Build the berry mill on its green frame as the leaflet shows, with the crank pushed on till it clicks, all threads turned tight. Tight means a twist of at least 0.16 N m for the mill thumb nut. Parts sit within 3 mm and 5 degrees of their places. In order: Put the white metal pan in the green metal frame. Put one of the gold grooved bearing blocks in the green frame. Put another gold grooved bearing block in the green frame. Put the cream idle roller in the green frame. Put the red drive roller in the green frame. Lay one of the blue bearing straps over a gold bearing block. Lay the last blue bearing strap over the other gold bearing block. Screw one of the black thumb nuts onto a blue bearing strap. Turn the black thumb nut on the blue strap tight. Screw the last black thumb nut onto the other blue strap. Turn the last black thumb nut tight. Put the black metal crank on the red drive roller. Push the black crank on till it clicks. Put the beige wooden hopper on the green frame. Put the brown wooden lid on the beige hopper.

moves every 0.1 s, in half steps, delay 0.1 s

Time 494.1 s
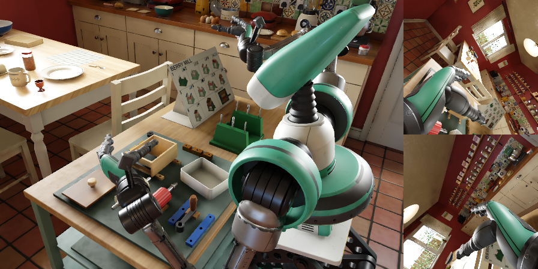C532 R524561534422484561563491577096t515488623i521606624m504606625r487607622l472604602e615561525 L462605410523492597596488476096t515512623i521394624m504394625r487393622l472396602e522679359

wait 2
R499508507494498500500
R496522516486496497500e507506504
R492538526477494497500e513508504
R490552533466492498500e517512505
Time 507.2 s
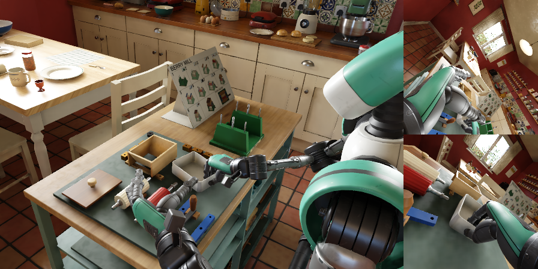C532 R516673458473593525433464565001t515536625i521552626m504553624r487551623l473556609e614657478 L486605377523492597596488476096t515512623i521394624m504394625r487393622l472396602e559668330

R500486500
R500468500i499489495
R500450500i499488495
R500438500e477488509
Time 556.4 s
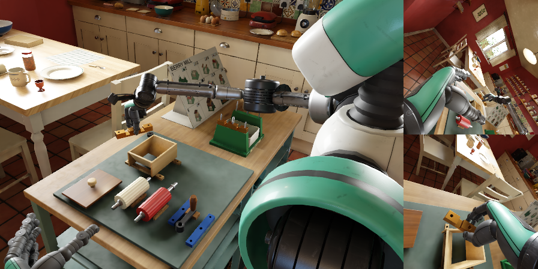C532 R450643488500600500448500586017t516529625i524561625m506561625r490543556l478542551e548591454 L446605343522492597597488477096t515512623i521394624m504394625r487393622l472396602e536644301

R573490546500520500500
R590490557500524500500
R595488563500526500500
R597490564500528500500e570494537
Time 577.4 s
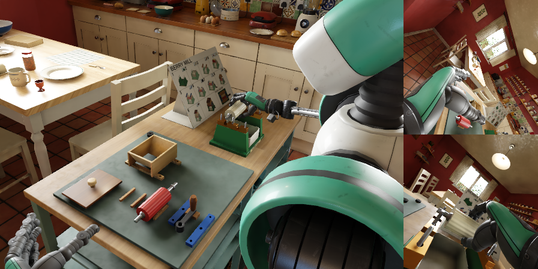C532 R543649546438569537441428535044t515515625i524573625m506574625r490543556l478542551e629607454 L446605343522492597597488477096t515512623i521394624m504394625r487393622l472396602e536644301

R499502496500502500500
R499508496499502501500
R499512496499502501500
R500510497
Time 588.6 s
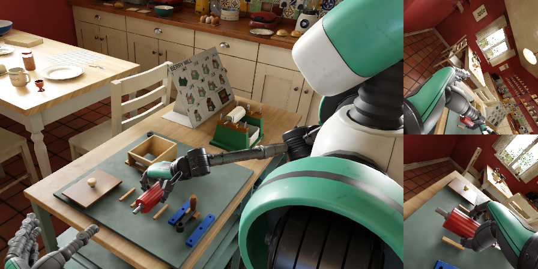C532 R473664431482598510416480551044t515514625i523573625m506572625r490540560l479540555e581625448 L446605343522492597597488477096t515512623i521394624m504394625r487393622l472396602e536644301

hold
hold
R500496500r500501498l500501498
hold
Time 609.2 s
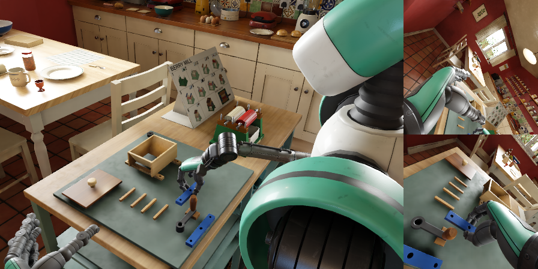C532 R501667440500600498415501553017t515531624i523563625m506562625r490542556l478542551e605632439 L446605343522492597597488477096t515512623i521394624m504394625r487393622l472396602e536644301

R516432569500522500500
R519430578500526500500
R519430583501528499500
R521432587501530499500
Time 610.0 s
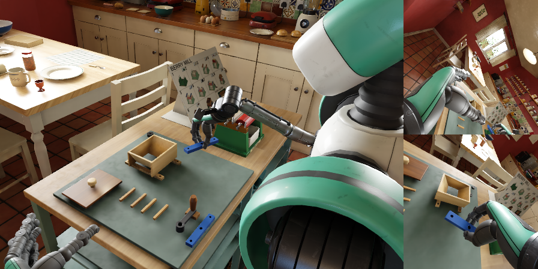C532 R508642472499600499440501580017t515531624i523563625m506562625r490542556l478542551e602627448 L446605343522492597597488477096t515512623i521394624m504394625r487393622l472396602e536644301

R535468599501536499500
R538476601501536499500e496478524
R542486600501536499500
R546492598501536499500
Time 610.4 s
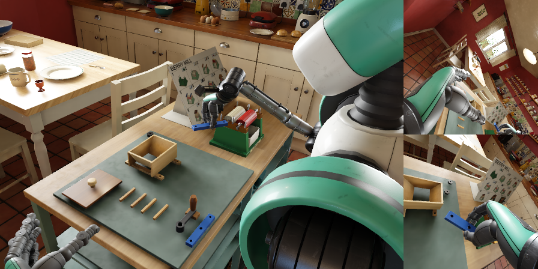C532 R515635493500600499462501593017t515531624i523563625m506562625r490542556l478542551e600623452 L446605343522492597597488477096t515512623i521394624m504394625r487393622l472396602e536644301

R549496596501536499500
R551496597501538499500
R555498596500538500500
R558500593501536499500
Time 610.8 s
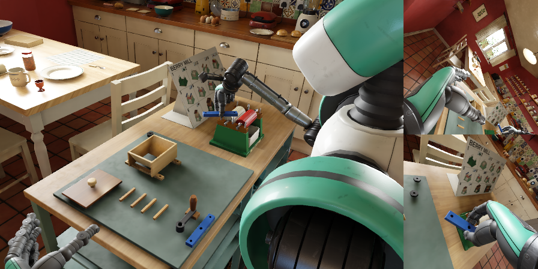C532 R525635513500600499488501599017t515531624i523563625m506562625r490542556l478542551e599619456 L446605343522492597597488477096t515512623i521394624m504394625r487393622l472396602e536644301

R559502591501536499500
R562502591501536499500
R565504588503536500500
R565506586503536500500e490470521
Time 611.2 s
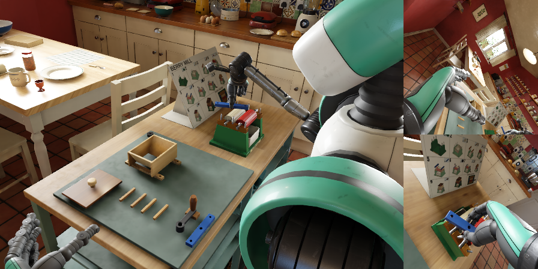C532 R540635535500600498517502598017t515531624i523563625m506562625r490542556l478542551e597614460 L446605343522492597597488477096t515512623i521394624m504394625r487393622l472396602e536644301

R566506584501536499500
R565502580501534499500
R552498564501528499500
R539496549501520499500
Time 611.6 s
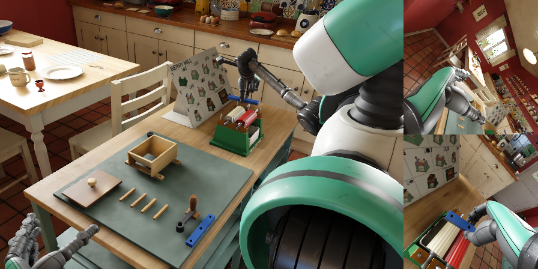C532 R552637551500600498539502592017t515531624i523563625m506562625r490542556l478542551e594608464 L446605343522492597597488477096t515512623i521394624m504394625r487393622l472396602e536644301

R526504531501514499500
R514516517
R504526507
R501526501503500500500
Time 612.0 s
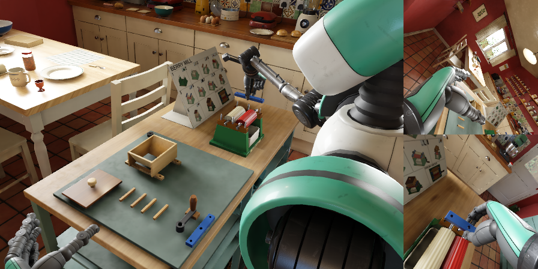C532 R558639558500600498549501587017t515531624i523563625m506562625r490542556l478542551e590605466 L446605343522492597597488477096t515512623i521394624m504394625r487393622l472396602e536644301

R499516499
R499504499
hold
hold
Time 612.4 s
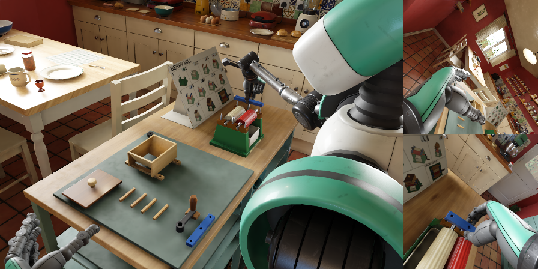C532 R558642559500600499549501587017t515531624i523563625m506562625r490542556l478542551e590606465 L446605343522492597597488477096t515512623i521394624m504394625r487393622l472396602e536644301

hold
R503498500499502499500
hold
R501500501501502499500
R501502501501502499500
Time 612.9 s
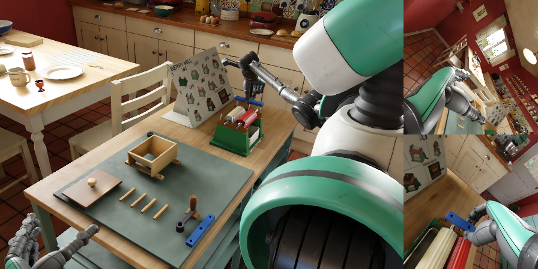C532 R558642559501600499550501587017t515531624i523563625m506562625r490542556l478542551e590605465 L446605343522492597597488477096t515512623i521394624m504394625r487393622l472396602e536644301

hold
hold
Rt500518494r499501500
hold
R500498497
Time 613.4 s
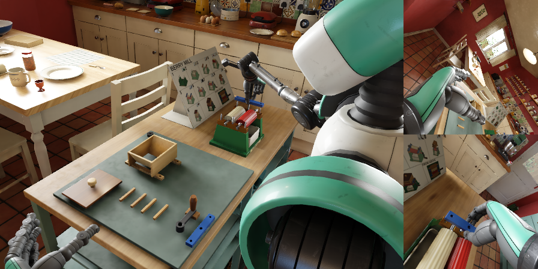C532 R558643559501600499551500586017t514531624i523563625m506563625r490543556l478542551e590605465 L446605343522492597597488477096t515512623i521394624m504394625r487393622l472396602e536644301

R500502497
R501508499
R501514499
R501516499
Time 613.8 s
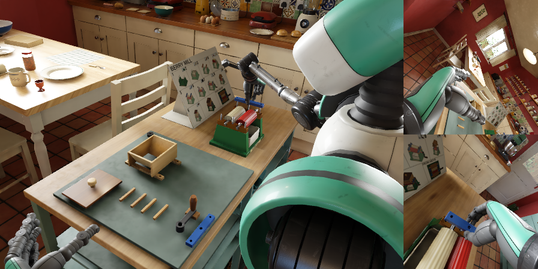C532 R558644559501600499550500586017t514531624i523562625m506563625r490543556l478542551e590606465 L446605343522492597597488477096t515512623i521394624m504394625r487393622l472396602e536644301

R500524500
R500530500
R499528499
R500518500
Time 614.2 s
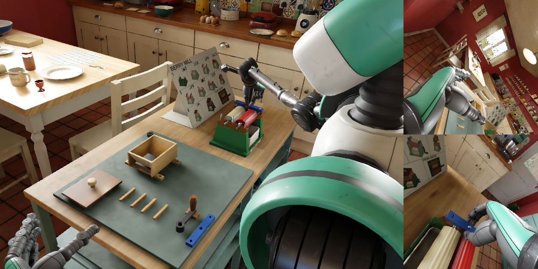C532 R558649559501600499551500586017t514531624i523562625m506563625r490543556l478542551e589607464 L446605343522492597597488477096t515512623i521394624m504394625r487393622l472396602e536644301

Rt502518495m500490496
hold
R500502497
hold
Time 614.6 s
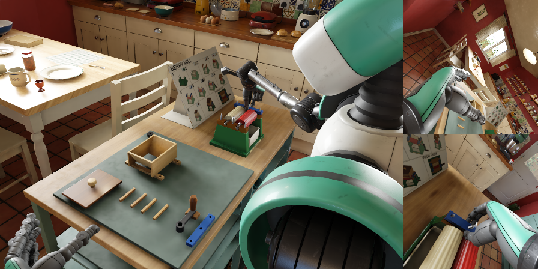C532 R558651559501600499551500586017t515531624i523563625m506563625r490543556l478542551e589607464 L446605343522492597597488477096t515512623i521394624m504394625r487393622l472396602e536644301

Rt500513496i499493498m499492497
Rt500504499i500497499m500497499
R500502497t500499500i500501500m500501500
Rt500498500i500501500
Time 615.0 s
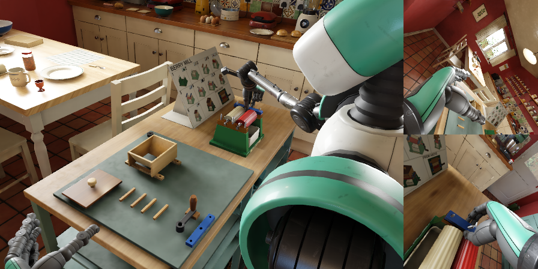C532 R558651559501600499551500586017t515531624i523563625m506563625r490543556l478542551e589607464 L446605343522492597597488477096t515512623i521394624m504394625r487393622l472396602e536644301

Rt499497500i500501500m500501500
Rt499496500i500502499m500502499
Rt499492500i500505499m500505499r500499501l500499501
Rt499491500i500505500r500500503
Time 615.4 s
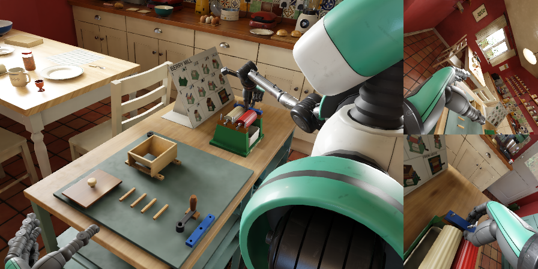C532 R558651559501600499551500586020t516531624i524566625m507565626r490543556l478542551e589608464 L446605343522492597597488477096t515512623i521394624m504394625r487393622l472396602e536644301

Rt499490501i500503501r500499504l501498505
Ri500500501r501497505l501499504
Rt498490501r500498506l501499506
Rt498489502m500499501
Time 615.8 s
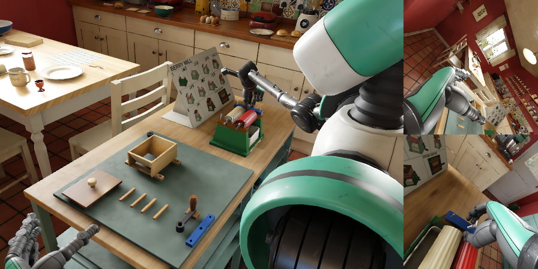C532 R559651559501600499551500586026t516528623i524570625m507570625r490542560l478540555e589607464 L446605343522492597597488477096t515512623i521394624m504394625r487393622l472396602e536644301

Rt497489502l500499504
R499498499t497489502r500500502l500500502
R500494497t497488502
R499478496t497488501l501500500
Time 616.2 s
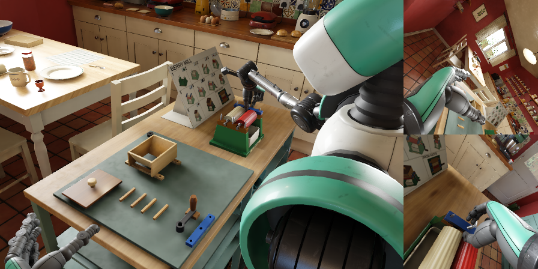C532 R559651559501600499551500586027t516527624i524569626m507569626r490540565l478539559e589607464 L446605343522492597597488477096t515512623i521394624m504394625r487393622l472396602e536644301

R500460497
R506438497t499500500
R510426496t501507500
R514438494t501508500
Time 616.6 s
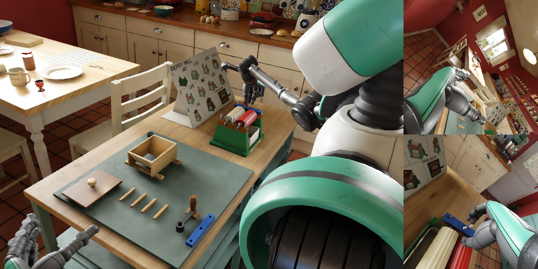C532 R559644558501600499551500586038t514516625i524569626m507569626r490540566l479539559e590606465 L446605343522492597597488477096t515512623i521394624m504394625r487393622l472396602e536644301

R515458490t501506499
R525480486
R538492478
R558500467e572520484
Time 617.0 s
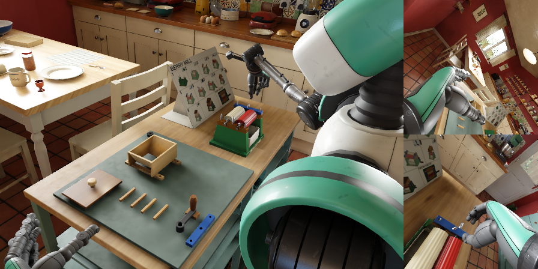C532 R562634556502600499551500586030t515524625i524569626m507569626r490540566l479539559e595606465 L446605343522492597597488477096t515512623i521394624m504394625r487393622l472396602e536644301

R576500454
R589500447
R593498442
R587498445
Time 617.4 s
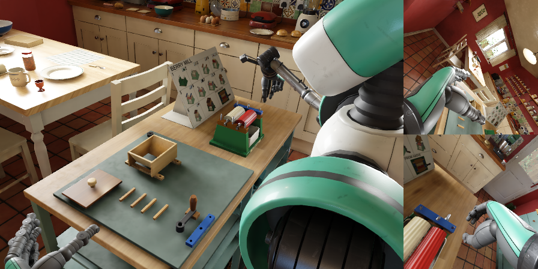C532 R577634548501600500550500586030t515524624i524569626m507569626r490540566l479539559e611611460 L446605343522492597597488477096t515512623i521394624m504394625r487393622l472396602e536644301

R577500452
R559500465
R538502478
R517502491
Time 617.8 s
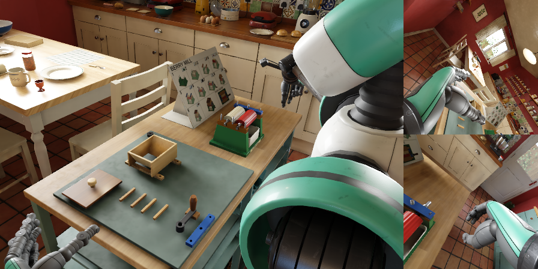C532 R592634538501600500550500586030t515524624i524569626m507569626r490540566l479539559e623617450 L446605343522492597597488477096t515512623i521394624m504394625r487393622l472396602e536644301

R506500497
hold
hold
hold
B500494500
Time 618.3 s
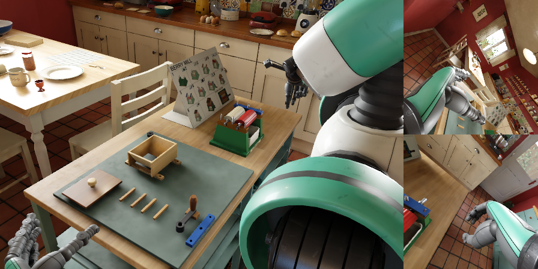C532 R595634536502600499550500586030t515524624i524569626m507569626r490540566l479539559e624617449 L446605343522492597597488477096t515512623i521394624m504394625r487393622l472396602e536644301

B500483500
B500470500
B500461500
B500455500
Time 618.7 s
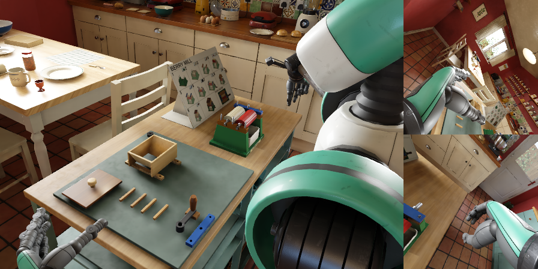C532 R598633542502600500551499586030t515524624i524569626m507569626r490540566l479539559e627617454 L450605349522491597597488477096t515512623i521394624m504394625r487393622l472396602e539644306

B500454500
B500457500
B500464500
B500474500
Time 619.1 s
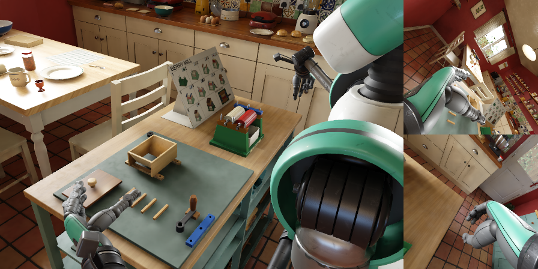C532 R610634561501600499551500586030t515524624i524569626m507569626r490540566l479539559e639617473 L461605368522492597597488477096t515512623i521394624m504394625r487393622l472396602e551644326

B500486500
hold
hold
hold
